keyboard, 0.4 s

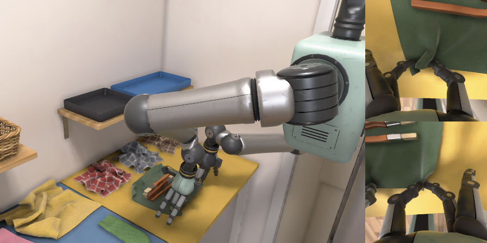R 131 709 1030, -12 99 8, 55 0 84, 0, tips 0 -16 145, 23 84 143, 0 1 145, -23 87 141. L 47 730 897, -11 99 9, 54 -2 84, 32, tips 0 17 146, 23 -103 129, 0 -33 147, -23 -102 130. Base. Camera 1549, 3 41 91, 100 -8 0

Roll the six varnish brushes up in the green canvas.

L> x32 thumb 0 -18 -10 index 0 7 6 middle 0 34 -12 ring 0 8 7
